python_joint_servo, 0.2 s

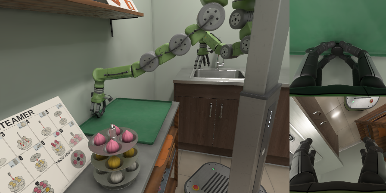R joints 24 -33 94 57 106 164 -8, 410 -342 211, 0 0 -100, 0 100 0, 126, tips 18 -74 147, 18 74 147, -18 74 147, -18 -74 147. L joints 34 50 0 33 157 84 60, 609 545 33, 18 10 -98, -48 88 0, 9, tips 19 11 146, 18 -14 146, -18 -12 145, -18 10 146. Torso joints 756. Base. Camera -342 1002 490, 70 -63 -33, -68 -73 -5
right.servo_j([0.417, -0.579, 1.642, 0.999, 1.843, 2.866, -0.145])
right.gripper.move(0.126)
right.move_thumb(0.018, -0.074, 0.147)
right.move_index(0.018, 0.074, 0.147)
right.move_middle(-0.018, 0.074, 0.147)
right.move_ring(-0.018, -0.074, 0.147)
left.servo_j([0.589, 0.876, -0.001, 0.570, 2.735, 1.469, 1.055])
left.gripper.move(0.009)
left.move_thumb(0.019, 0.011, 0.146)
left.move_index(0.018, -0.014, 0.146)
left.move_middle(-0.018, -0.012, 0.145)
left.move_ring(-0.018, 0.010, 0.146)
torso.move(0.756)
base.move(0.000, 0.000, 0.000)

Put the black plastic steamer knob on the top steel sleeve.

right.servo_j([0.418, -0.580, 1.642, 1.000, 1.843, 2.866, -0.146])
left.servo_j([0.589, 0.815, 0.071, 0.645, 2.693, 1.576, 1.015])
left.gripper.move(0.000)
left.move_thumb(0.019, 0.001, 0.141)
left.move_index(0.018, 0.001, 0.140)
left.move_middle(-0.018, 0.002, 0.140)
left.move_ring(-0.018, -0.004, 0.139)
